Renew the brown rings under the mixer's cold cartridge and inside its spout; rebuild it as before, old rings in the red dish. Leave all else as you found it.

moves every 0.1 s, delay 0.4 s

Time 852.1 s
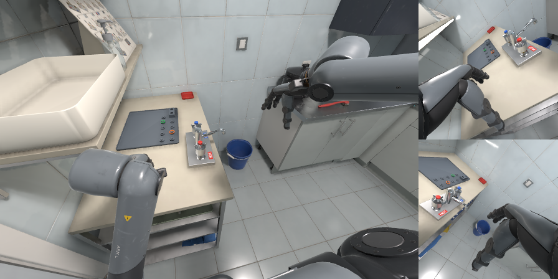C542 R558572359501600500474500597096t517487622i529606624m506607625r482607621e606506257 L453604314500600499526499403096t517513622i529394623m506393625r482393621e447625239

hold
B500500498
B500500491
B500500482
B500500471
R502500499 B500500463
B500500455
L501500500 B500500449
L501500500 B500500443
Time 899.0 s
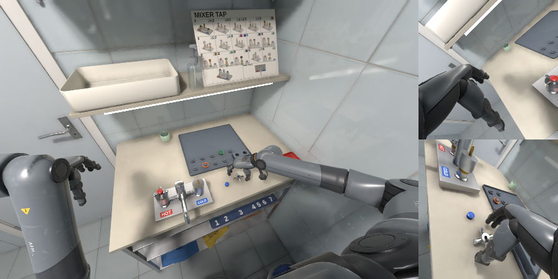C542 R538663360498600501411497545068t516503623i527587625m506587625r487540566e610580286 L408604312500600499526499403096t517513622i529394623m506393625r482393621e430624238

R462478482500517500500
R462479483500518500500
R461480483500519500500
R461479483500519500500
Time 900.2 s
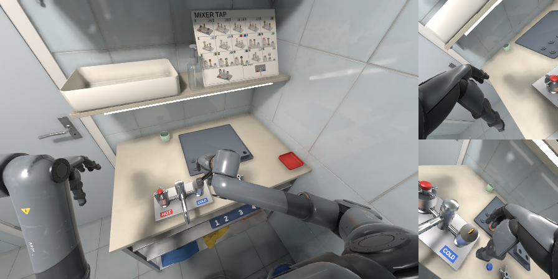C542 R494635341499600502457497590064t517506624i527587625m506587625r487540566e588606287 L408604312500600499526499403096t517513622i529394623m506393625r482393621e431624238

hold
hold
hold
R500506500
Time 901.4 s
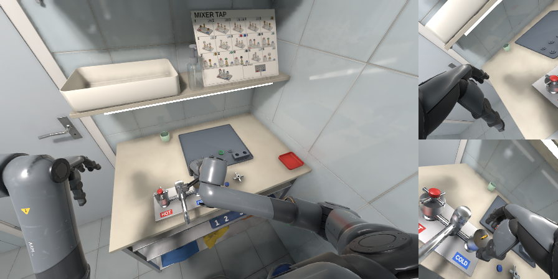C542 R489642339499600502460498591064t517506624i527587625m506587625r487540566e584610286 L408604312500600499526499403096t517513622i529394623m506393625r482393621e430624238

R500509500
R500506500
R500504500
R500502500
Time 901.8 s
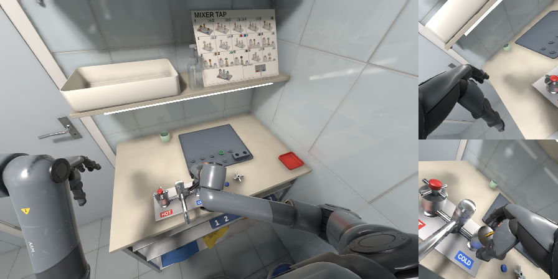C542 R489647339499600501460498591064t517506624i527587625m506587625r487540566e584610285 L408604312500600499526499403096t517513622i529394623m506393625r482393621e430624238

hold
hold
Rt500504500i500495500m500495500
hold
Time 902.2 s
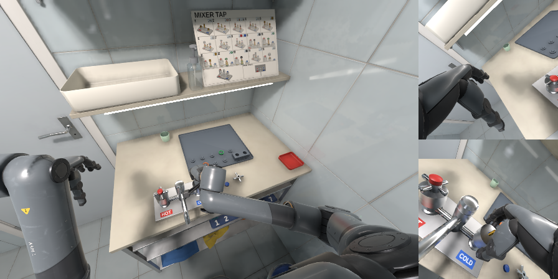C542 R489649339499600502460498591064t517506624i527587625m506587625r487540566e584611284 L408604312500600499526499403096t517513622i529394623m506393625r482393621e430624238

Rt500504500i500495500m500495500
Rt500504500i500495500m500495500
Rt500504500i500495500m500495500
Rt500504500i500495500m500495500
Rt500504500i500495500m500495500
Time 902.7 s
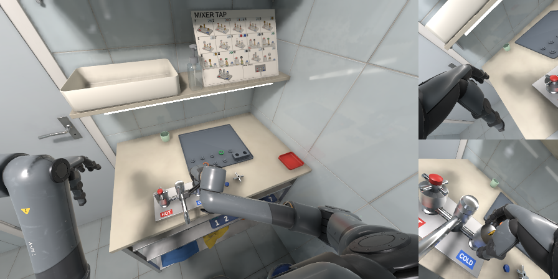C542 R489649339499600502460498591056t517509624i527582625m506582625r487540566e584611284 L408604312500600499526499403096t517513622i529394623m506393625r482393621e430624238

Rt500504500i500495500m500495500
Rt500506500i500497500m500497499
Rt501521496i499491498m500491497r500500498
Rt503535491i499484497m500485495r500500497
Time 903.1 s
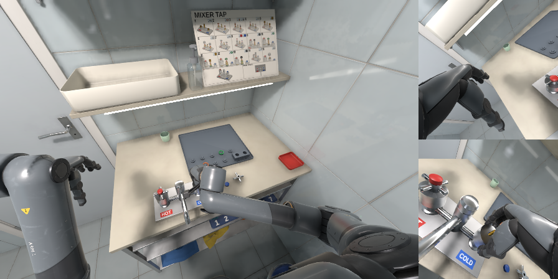C542 R489649339499600502460498591047t517513624i526577625m506576625r487540566e584611284 L408604312500600499526499403096t517513622i529394623m506393625r482393621e430624238

Rt504539489i499482496m500482494
R500498500t504539488i498479495m500479493r500500497
R500495499r500500497
R500489499
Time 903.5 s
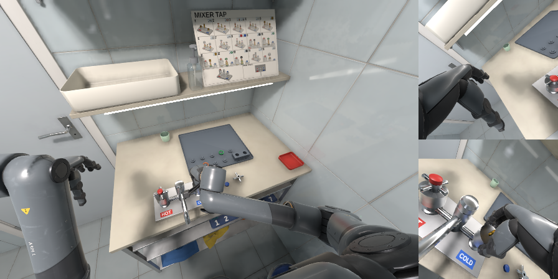C542 R489649339499600502460498591043t517516623i526575625m506575624r487541565e584611284 L408604312500600499526499403096t517513622i529394623m506393625r482393621e430624238

R500482500t504539487m500480493r500500497
R500478500
R500477500
R500477500r500501498
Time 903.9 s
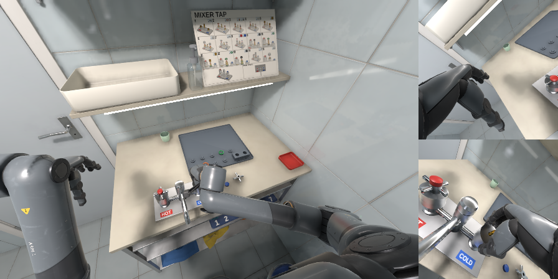C542 R489647338499600502460498591042t517516624i526575625m506575624r487541561e584610285 L408604312500600499526499403096t517513622i529394623m506393625r482393621e430624238

R500477500e499494509
R505480502
R514484505r500501499
R525488511
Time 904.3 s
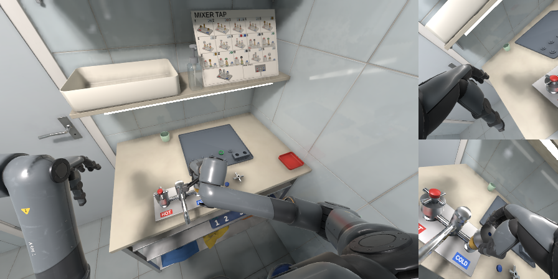C542 R489637339499600502460498592042t517516623i526575625m506575624r487541559e584609287 L408604312500600499526499403096t517513622i529394623m506393625r482393621e430624238

R536492516
R544496519
R547498520
R548498520
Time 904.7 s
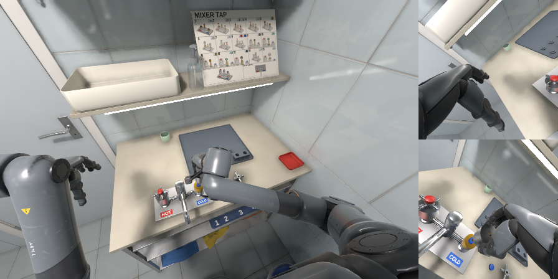C542 R495630341499600502460498592042t517516623i526575625m506575624r487542557e588606288 L408604312500600499526499403096t517513622i529394623m506393625r482393621e431624238

R548499519e531476483
R548503518
R547510518
R544520517
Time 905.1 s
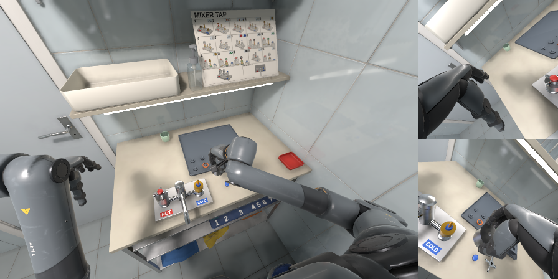C542 R515629350499600501460498591042t517516623i526575625m506575624r486542557e602598281 L408604312500600499526499403096t517513622i529394623m506393625r482393621e430624238

R540529515
R536535513
R533538512
R529536510
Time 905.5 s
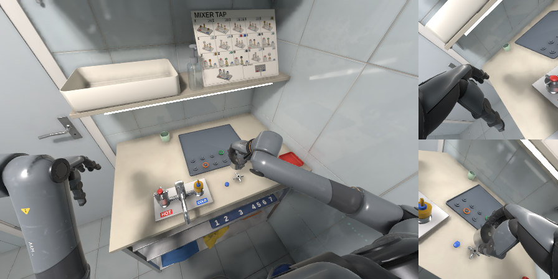C542 R536633357499600501459498591042t517516623i526575625m506575624r486542557e612590273 L408604312500600499526499403096t517513622i529394623m506393625r482393621e430624238

R525533508
R521528507501501500500
R517523505
R511517503
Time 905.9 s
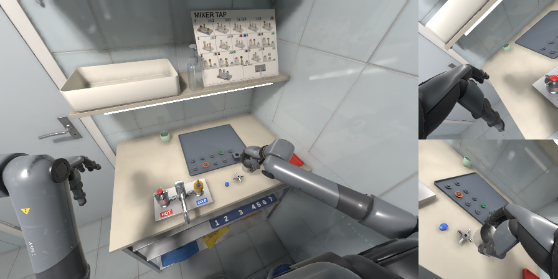C542 R551649362499600501459498591042t517516623i526575625m506575624r486542557e614590268 L408604312500600499526499403096t517513622i529394623m506393625r482393621e430624238

R505512502
R502509501
R500507500
R500507500
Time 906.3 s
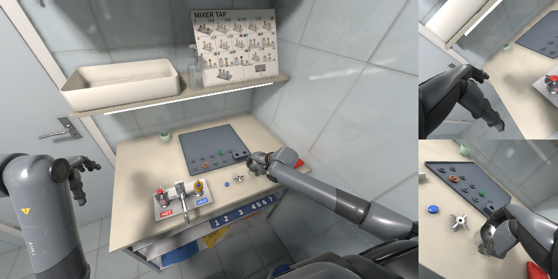C542 R558659365499600502460498592042t517516623i526575625m506575624r486542557e613592266 L408604312500600499526499403096t517513622i529394623m506393625r482393621e430624238

R500507500
R500505500
R500502500
hold
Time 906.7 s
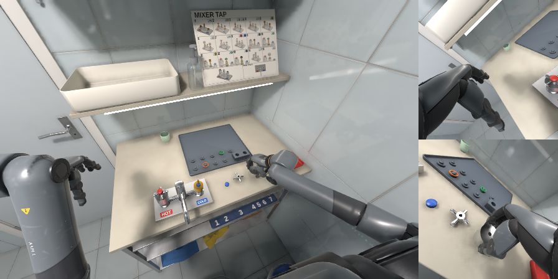C542 R559663365499600502460498592042t517516623i526575625m506575624r486542557e612594266 L408604312500600499526499403096t517513622i529394623m506393625r482393621e430624238

hold
Rt502521496i499489498m500489497
Rt501500500i500499500m500499500
Rt500499500i500501500m500501500
Rt500499500i500502500m500502500
Rt500499500i500502500m500502500
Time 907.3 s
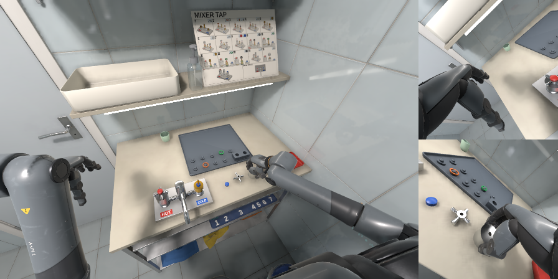C542 R559664365499600502460498592042t516516623i526575625m506575625r486542557e611594267 L408604312500600499526499403096t517513622i529394623m506393625r482393621e431624238

Rt500499500i500503500m500503500
Rt500493500i501508500m500508500r500499504
R500500500t500492500i501509500m500509500r500499505
Rt500495500r500499505
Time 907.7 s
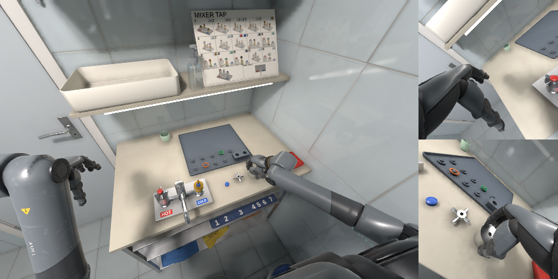C542 R559664365499600502460498592048t517513623i526577625m506577625r486542557e611594266 L408604312500600499526499403096t517513622i529394623m506393625r482393621e430624238

Rr500499505
Rr500499505
Rt500501500
R500495500
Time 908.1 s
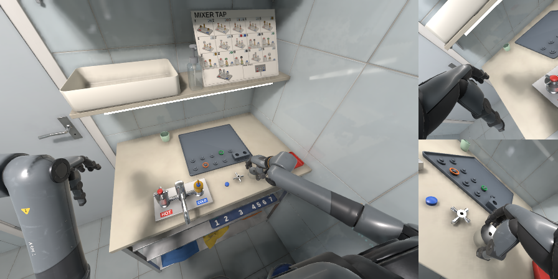C542 R559665365499600502460498592063t517506623i527586625m506586625r487541562e611594266 L408604312500600499526499403096t517513622i529394623m506393625r482393621e430624238

R500485500
R498479499
R493477497
R483479493499501500500
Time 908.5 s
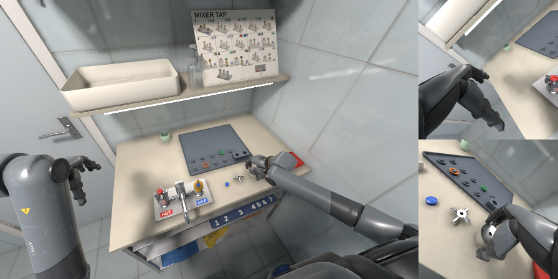C542 R559664365499600502460498592063t517507623i527587625m506587625r487540566e611594266 L408604312500600499526499403096t517513622i529394623m506393625r482393621e430624238

R470480489499504500500
R459481485499506500500
R453483482500508500500
R451484481500509500500
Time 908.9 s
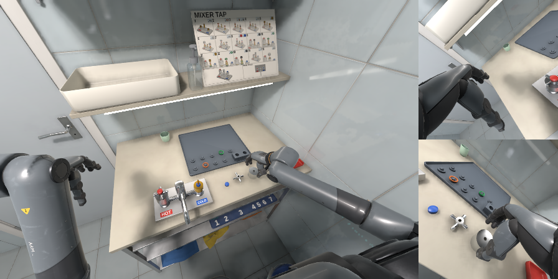C542 R555655364499600502461498592063t517507623i527587625m506587625r487540566e613591266 L408604312500600499526499403096t517513622i529394623m506393625r482393621e430624238

R450484481499509500500e476523512
R451485481499509500500e472522516
R451485481499509500500e468522518
R450485481499509500500
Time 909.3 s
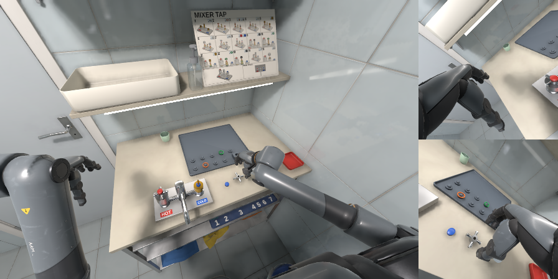C542 R536647356499600501472498596063t517507623i527587625m506587625r487540566e606601268 L408604312500600499526499403096t517513622i529394623m506393625r482393621e430624238

R450484481500509500500
R453485482499508499500
R457487483499507499500
R462491486499505500500
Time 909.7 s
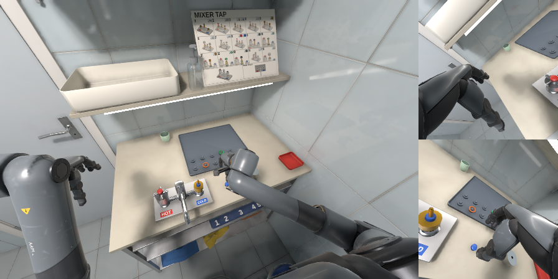C542 R514640348499600500486499599063t517507623i527587625m506587625r487540566e592610275 L408604312500600499526499403096t517513622i529394623m506393625r482393621e430624238

R469495489500503500500
R480497492
R492499496
hold
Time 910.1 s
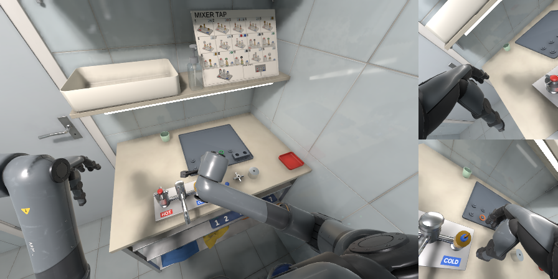C542 R495635341500600500497500600063t517507623i527587625m506587625r487540566e574616283 L408604312500600499526499403096t517513622i529394623m506393625r482393621e431624238

hold
hold
hold
R500506500500508500500t500503500i500498500m500497500
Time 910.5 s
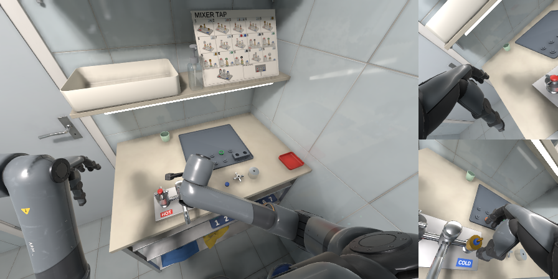C542 R489634339500600500498500600063t517507623i527587625m506587625r487540566e569617284 L408604312500600499526499403096t517513622i529394623m506393625r482393621e431624238

R500512500500516500500t500505500i500496500m500495500e488504497
R499514500500518500500i500495500e486505496
R500513500500518500500t500505500i500498500e484505495
R500513499500518500500t501516499i499493500m500493499r500500498e483506495
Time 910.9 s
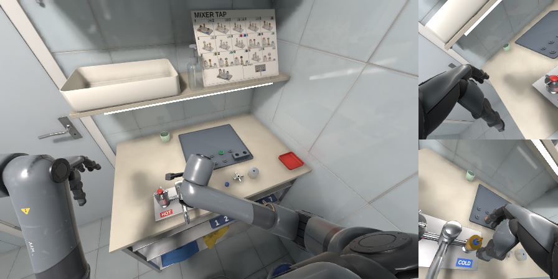C542 R489635339500600500503500600062t517507623i527586625m506586625r487540566e568618283 L408604312500600499526499403096t517513622i529394623m506393625r482393621e430624238

R500513500500518500500t500504500i500497500m500497500r500501500e483505495
R500513500500518500500t500496500i500501500m500501500r500500501e482504495
R500513500500518500500i500503500e482503494
R500514500500518500500e482503494
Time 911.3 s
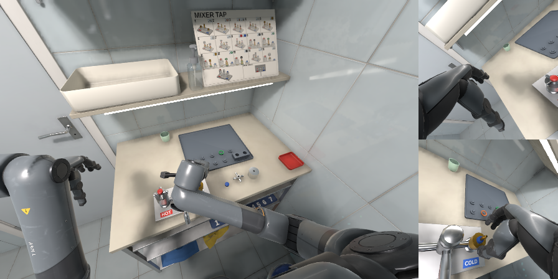C542 R489641339500600500530500595048t517516623i527581625m506580625r487540566e561620281 L408604312500600499526499403096t517513622i529394623m506393625r482393621e431624238

R500513500500517500500e483503495
R500511500500511500500e490502497
R500508500
R500506500
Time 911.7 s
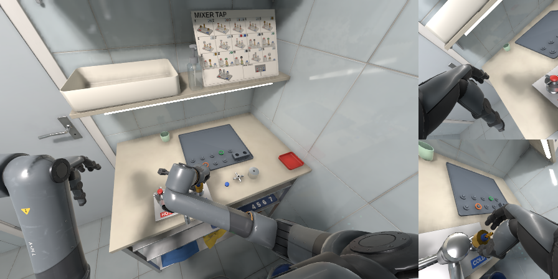C542 R489647339500600500555500584052t517513623i527581625m506581625r487540567e553622279 L408604312500600499526499403096t517513622i529394623m506393625r482393621e431624238

R500504500
R500502500
hold
hold
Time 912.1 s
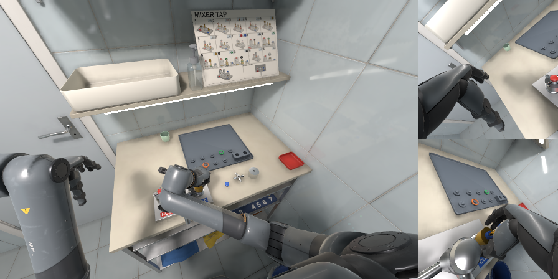C542 R489651339500600500563500578053t517512623i527581625m506581625r487540567e551622278 L408604312500600499526499403096t517513622i529394623m506393625r482393621e430624238

Rt500506500i500495500m500495500
hold
Rt500506500i500495500m500495500
Rt500504500i500495500m500495500
Rt500499500i499494500m500495500
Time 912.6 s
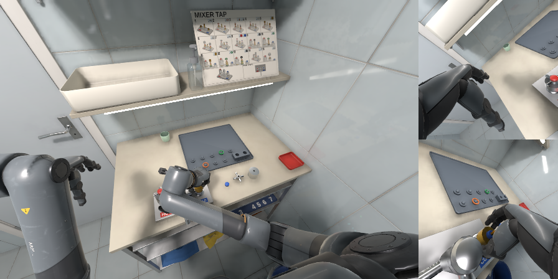C542 R489651339500600500563500578051t517513623i527580625m506580625r487540567e551622278 L408604312500600499526499403096t517513622i529394623m506393625r482393621e431624238

Ri499494500m500495500
Ri499494500m500499500
Rt501509499i500496499m500496499r500500499
Rt502526494i499488497m500489496r500500497
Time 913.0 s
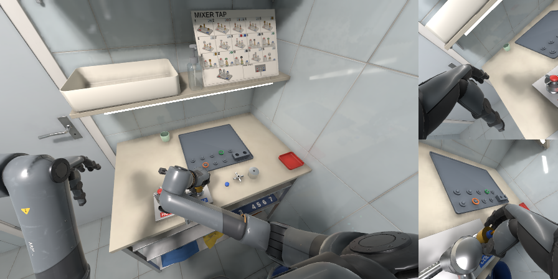C542 R489651339500600500563500578039t517518624i526573625m506573625r487540567e551622278 L408604312500600499526499403096t517513622i529394623m506393625r482393621e431624238

Rt504539487i499481494m500482493
R500500499500497500500t502531491i499484495m500486494r500500497
R500499500500491500500t503533490i498481494m500483494r500500497
R501499500500478500500t503537487i498479493m500481493r500500497
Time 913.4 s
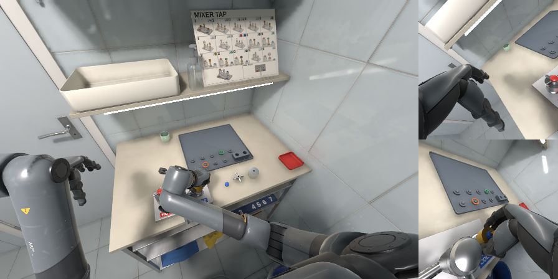C542 R489651339500600500563500578035t517519623i526570625m506571624r487540566e551622278 L408604312500600499526499403096t517513622i529394623m506393625r482393621e430624238

R501500499500461500500t503541485i498477493m500479492r500500497
R500500499500449500500t504543483i498477492r500500497e557486509
R501500499500445500500
R501500499500445501500m500479491r500501498
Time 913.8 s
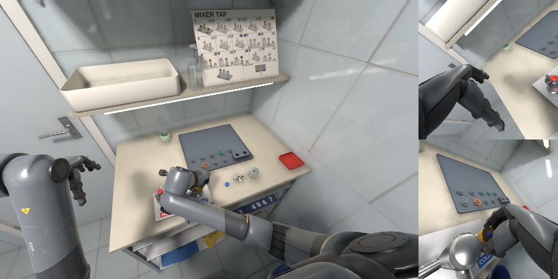C542 R489652339500600500549500587034t518520623i526570624m506570624r487540562e556622278 L408604312500600499526499403096t517513622i529394623m506393625r482393621e431624238

R501500499500445501500e550467517
R502500499500445500500
R502500499500445500500t504543483r500501498
R502500500500447501500
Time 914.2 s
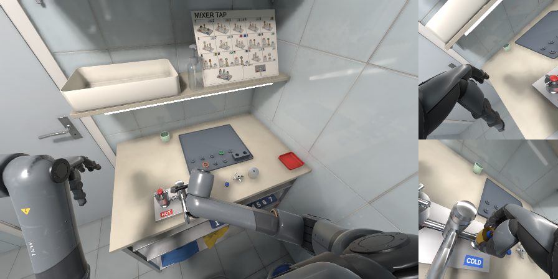C542 R489652339500600499473501596033t517520623i526570625m506570624r487541559e579614282 L408604312500600499526499403096t517513622i529394623m506393625r482393621e430624238

R502500500500450501500
R502500501500452500500
R502501502500453500500
R502500502500452500500
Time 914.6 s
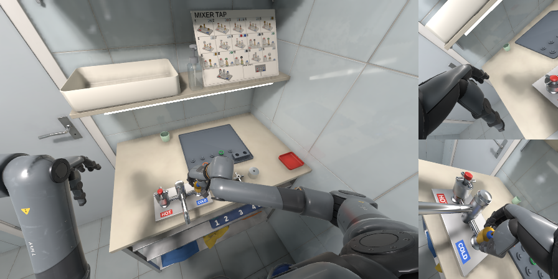C542 R489652338501600500411501546033t516520623i526569624m506571624r487542557e593596294 L408604312500600499526499403096t517513622i529394623m506393625r482393621e431624238

R501500502500449500500
R500500502499447500500
R500500502499446500500
R500499502500447500500
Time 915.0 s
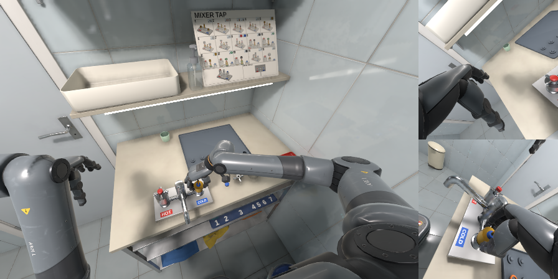C542 R490651338501600501403501476033t516521623i526569624m506571624r487542556e589582308 L408604312500600500526500403096t517513622i529394623m506393625r482393621e431624239

R499499502500465500500
hold
R498499501500497500500
hold
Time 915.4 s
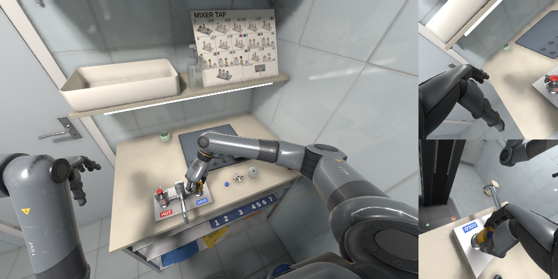C542 R490651338500600500449500414033t516520623i526569624m506571624r487542556e571582316 L408604312500600499526499403096t517513622i529394623m506393625r482393621e430624238

hold
R499500501500501500500t504535488i499482494m500482493r500501500
Rt501514497i499493498m500493498
R499500501500502500500t500499500i500501500m500501500r500499500
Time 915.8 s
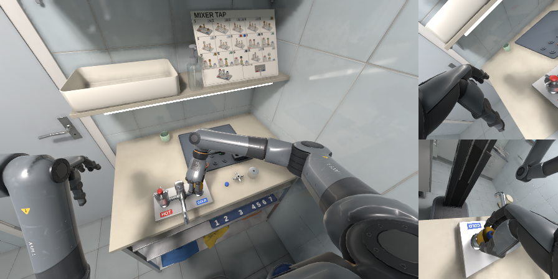C542 R490651339500600500460500408033t516520623i526569624m506571624r487542556e568582318 L408604312500600499526499403096t517513622i529394623m506393625r482393621e430624238

R499500501500503500500t500499500i500501500r500499500
R499500500500505500500t500499500i500501500m500501500
R499500500500510500500t500499500i500502500m500502500
R500500500500527500500t500495500i500505500m500505500r500500501
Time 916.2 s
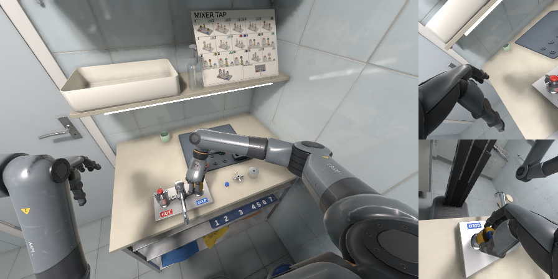C542 R490651339500600500458500409036t516519623i526571624m506572624r486543556e568582317 L408604312500600499526499403096t517513622i529394623m506393625r482393621e430624238

R500500500500545500500t501492500i501509500m500508500r500499505e538500485
R501500499499553500500t501495500i501506500m500505500r500499505
R501500499500555500500t501499500r500499505
R498499499500552501500t500502500r500499506e533510474
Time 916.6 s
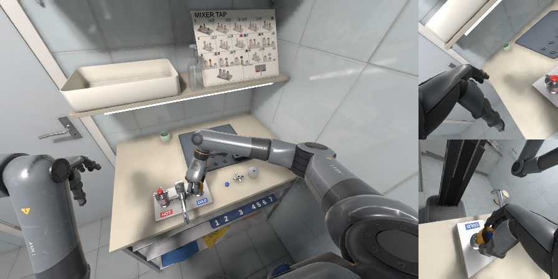C542 R490652338501600501440501420042t516516623i526574625m506575625r487542556e574583315 L408604312500600499526499403096t517513622i529394623m506393625r482393621e431624238

R497500499500549501500m500501500e524522470
R497500500500549501500r500500503
R498499500500550501500
R499499500501551500500
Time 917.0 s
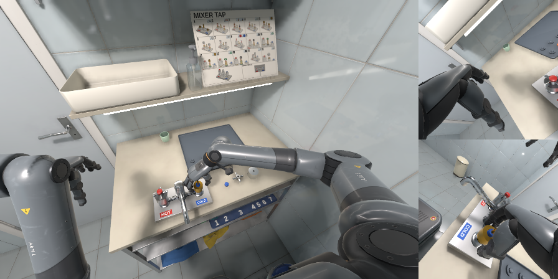C542 R490652339501600500401501487051t517512623i527580625m506580625r487540563e590584306 L408604312500600499526499403096t517513622i529394623m506393625r482393621e430624238

R500500501501553500500
R499500502501555500500
R499501502500556499500
R499501501500556499500
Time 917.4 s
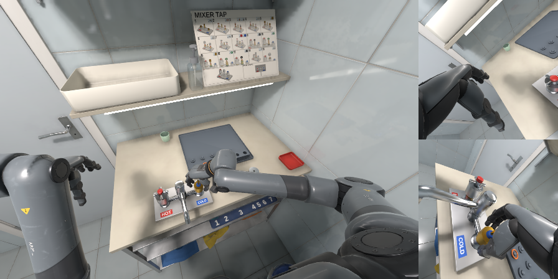C542 R489651338500600499418501557050t517513623i527580625m506580625r487540566e592598292 L408604312500600499526499403096t517513622i529394623m506393625r482393621e430624238

R500500501500556499500
R500500501500556499500
R500500500500555498500e439512495
R500500499500542498500e455503502
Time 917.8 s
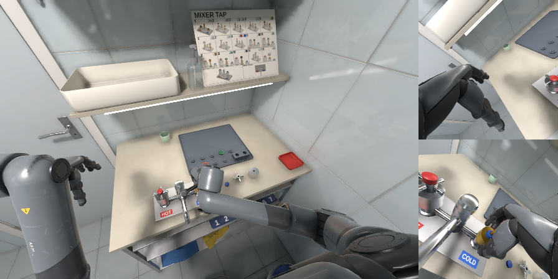C542 R489651339499600499487501599050t517513623i527580625m506580625r487540566e576616281 L408604312500600499526499403096t517513622i529394623m506393625r482393621e431624238

R500499499500521498500
R500500499500506499500
R501500499
hold
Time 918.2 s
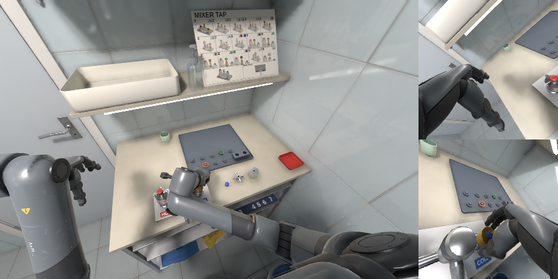C542 R490651339499600500558501581050t517513623i527580625m506580625r487540566e554622279 L408604312500600499526499403096t517513622i529394623m506393625r482393621e431624238

hold
Rt500503500i500497500m500497500
R500500500500499500500t500505500i500495500m500495500
Rt500505500m500495500
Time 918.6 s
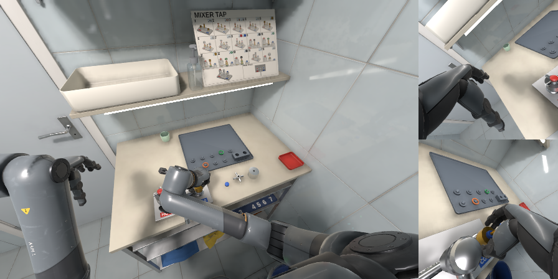C542 R489651339500600500563500578050t517513623i527580625m506580625r487540566e551622279 L408604312500600499526499403096t517513622i529394623m506393625r482393621e430624238

R500500500500498500500t500504500i500495500m500495500
R500500500500498500500t500504500i500495500m500495500
R500500500500497500500t500504500i500495500m500495500
R500500500500496500500t500499500i500495500m500500499
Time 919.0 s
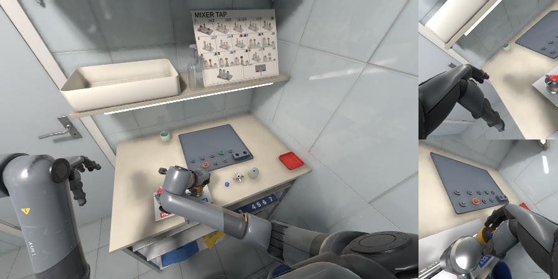C542 R489651339500600500562500578042t517517623i526576625m506576625r487540566e552622279 L408604312500600499526499403096t517513622i529394623m506393625r482393621e431624238

R500500500500491500500t500504499i500498499m500498499
R500500500500473500500t501514498i500495499m500493498r500500498e531495506
R500500499500455500500t501518497i500493499m500491498r500500497
R501500499500447500500t501518497i499493499r500500497e558483510
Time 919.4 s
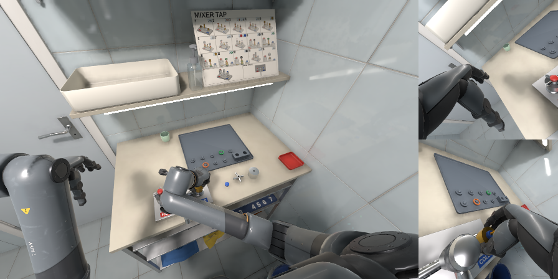C542 R489651339500600500558500581037t517518624i526571625m506573625r487540566e553622279 L408604312500600499526499403096t517513622i529394623m506393625r482393621e431624238

R502500499500445500500t501519495i499492498m500491497r500500497
R502500499500445500500t500521495i499490498m500489497r500500497e553469514
R502500500500445500500t500522494i499490497r500500497
R502500500500445501500r500500497
